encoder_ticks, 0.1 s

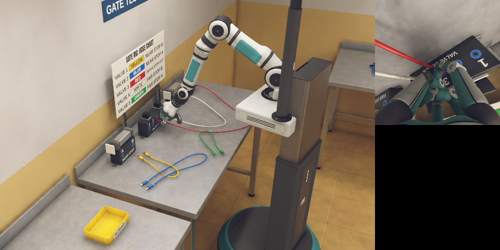R joints -18 49 111 9 -15 -6, 647 182 909, 56 14 -82, 79 21 57, 21, tips 0 24 109, 10 -8 146, -16 -18 82, 4 -7 128, -9 -8 145. Torso joints 812. Base. Camera -714 1765 2131, 51 -69 -52, -80 -60 0
1842,2606,3306,2150,1880,1982,21,0,24,109,10,-8,146,-16,-18,82,4,-7,128,-9,-8,145,812,0,0,2048

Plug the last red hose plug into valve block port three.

1841,2613,3299,2145,1846,1987,31,0,28,100,-5,-1,136,-12,-17,93,12,-17,111,4,-1,136,812,0,0,2048
